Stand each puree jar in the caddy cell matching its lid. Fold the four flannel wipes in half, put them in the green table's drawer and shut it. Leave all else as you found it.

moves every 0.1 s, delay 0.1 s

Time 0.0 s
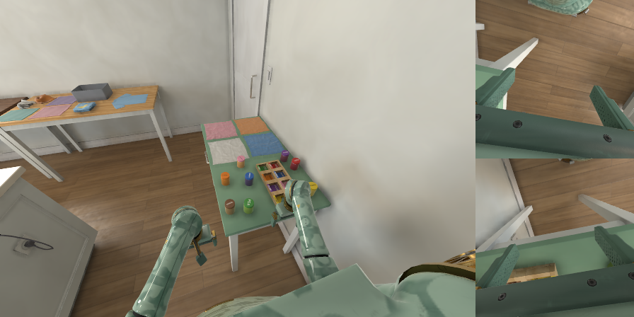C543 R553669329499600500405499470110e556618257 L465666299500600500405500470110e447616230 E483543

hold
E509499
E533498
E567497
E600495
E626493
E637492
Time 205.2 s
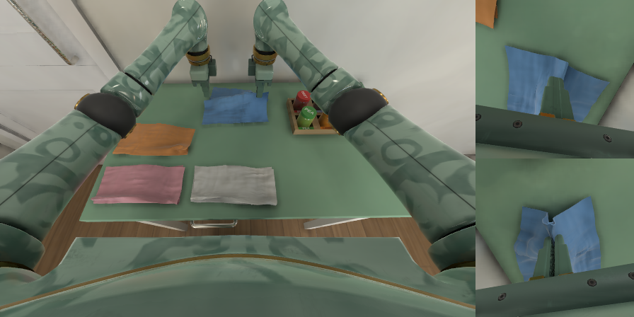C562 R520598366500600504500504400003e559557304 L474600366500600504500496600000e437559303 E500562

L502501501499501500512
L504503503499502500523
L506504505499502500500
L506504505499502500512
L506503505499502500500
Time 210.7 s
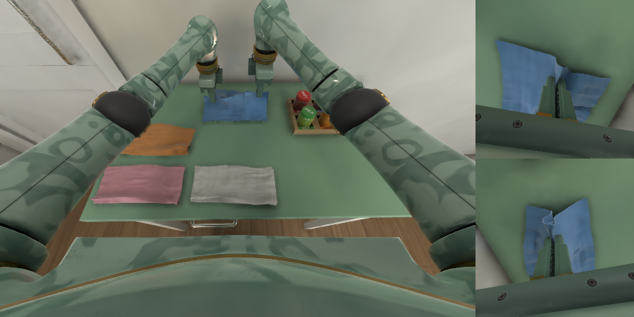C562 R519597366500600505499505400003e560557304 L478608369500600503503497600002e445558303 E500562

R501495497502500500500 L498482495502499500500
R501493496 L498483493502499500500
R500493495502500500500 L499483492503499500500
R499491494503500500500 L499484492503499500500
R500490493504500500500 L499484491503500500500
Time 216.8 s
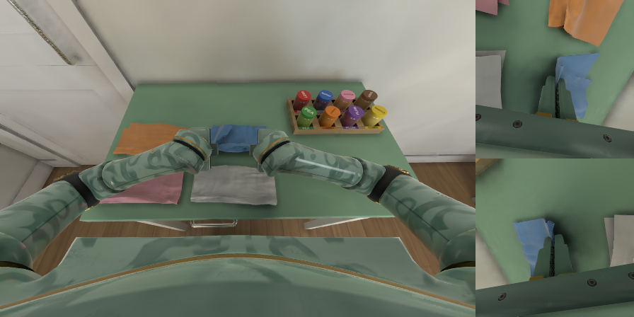C562 R520611318500582557500557418003e589588278 L477613318500582557500443582002e409589274 E500562

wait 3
R500498499501500500510 L500498499501499500510
R500497499500500500513 L499497499501499500513
R500497498 L500497498
R501497497500499500503 L500497497501500500504
R501496494 L500496494
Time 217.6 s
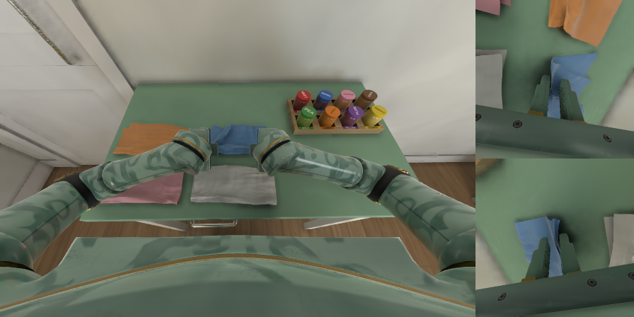C562 R520611318500582557500557418016e589588278 L477612318500582557499443582015e409589274 E500562

R500494491 L500495491
R500493488 L500494488
R500493486499500500507 L501493486499500500507
R500490486496501500500e494499505 L501489486495500500500
R500485489492501500507e496485519 L500485489491500500507e509496512
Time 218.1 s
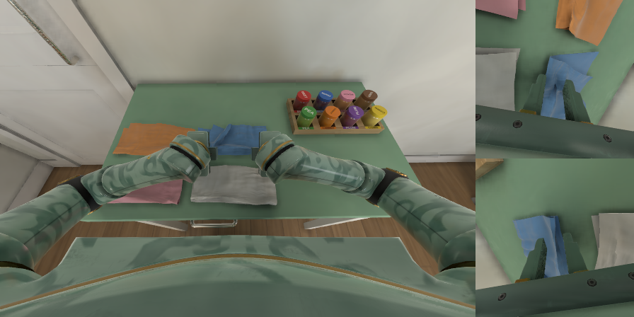C562 R521608313499582557501557418026e588590277 L477609313500582558499442582026e411591272 E500562

R500480494487500500500e500466534 L501481493487500500500e503476530
R500478496484500500500e504454538 L500478496485500500500
R501484498488500499500 L499484498489500501500
hold
L500499499498499500500
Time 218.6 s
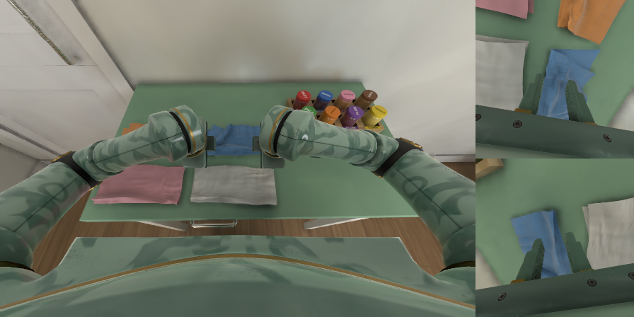C562 R521599309500591541501541409033e588576290 L477601310500591541500459591033e411580284 E500562

hold
L500499500500500500500
L500500501500500500495
R500499499 L501501508497500500500e502499502
L503502517493500500491e503494507
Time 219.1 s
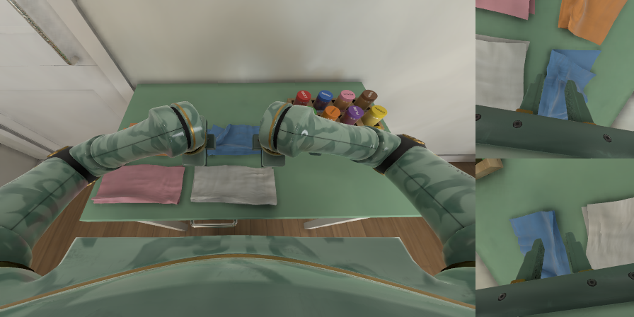C562 R521599309500592539501539408033e588575291 L477601310500592540499460592028e411579285 E500562

L505503529489500500500e506486513
L507504537485500500492e509481518
L507503542484501499500e516484518
L507503542484501499495e523490516
L507505541485500499500e529493514
